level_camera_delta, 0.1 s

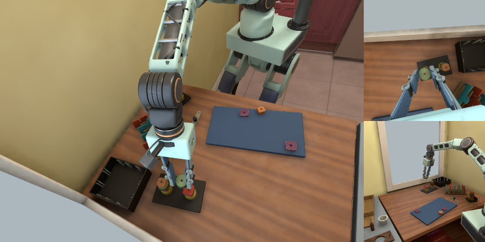R -104 525 190, -6 96 -26, -97 0 23, 35. Base. Camera 689, -15 80 59, 98 19 0

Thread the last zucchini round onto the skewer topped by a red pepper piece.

R501504501500500500497 B500500500
